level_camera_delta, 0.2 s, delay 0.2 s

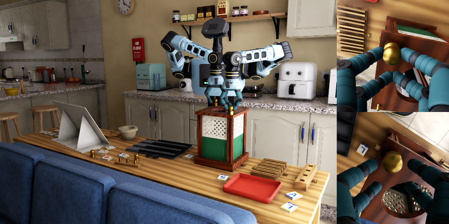R 243 256 1518, 0 100 1, 99 0 -10, 39, tips 19 -28 130, 19 27 131, -19 25 130, -19 -25 130. L 287 256 1333, 0 100 1, -91 0 42, 19, tips 18 17 129, 19 -18 130, -19 -5 126, -19 5 126. Base. Camera 556, -1 20 98, 100 2 0

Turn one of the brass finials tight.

R500500502500500500500t500500501i500500500m500502501r500498501 L500497501500500500485t501476489i500537479m500522485r500477485 B500500500
